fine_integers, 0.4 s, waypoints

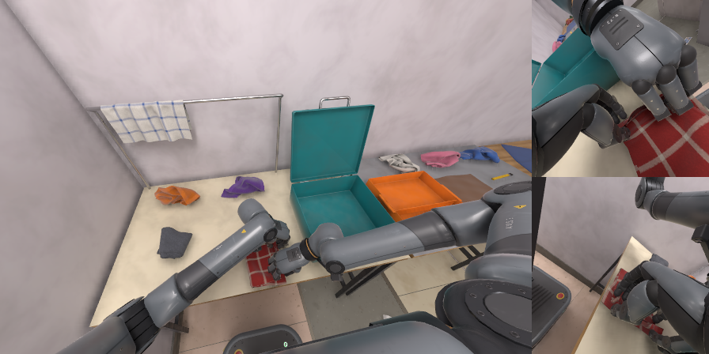R 309 -102 27, 0 14 -99, -1 99 14, 15, tips 17 31 124, 25 63 124, 6 63 125, -14 63 121. L 412 -99 27, 0 15 -99, -2 99 15, 16, tips 17 -31 123, 25 -63 125, 6 -63 125, -14 -63 121. Base. Head -10 45. Camera 130 -14 682, 70 -12 -71, -17 -98 0
30875,-10186,2708,-147,31294,2181,1537,1674,3089,12353,2493,6264,12450,560,6288,12452,-1400,6283,12052,41206,-9915,2712,-234,31293,2425,1574,1710,-3076,12336,2496,-6307,12464,560,-6293,12484,-1399,-6277,12066,0,0,0,-1736,7864

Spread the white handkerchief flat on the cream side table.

30993,-12577,3500,-156,31371,698,2264,1675,2702,12349,2479,6624,12450,560,6638,12452,-1385,6617,12053,41252,-12479,3447,-366,31388,1140,2191,1708,-2728,12327,2484,-6577,12463,560,-6563,12487,-1386,-6633,12068,0,0,3,-1733,7864
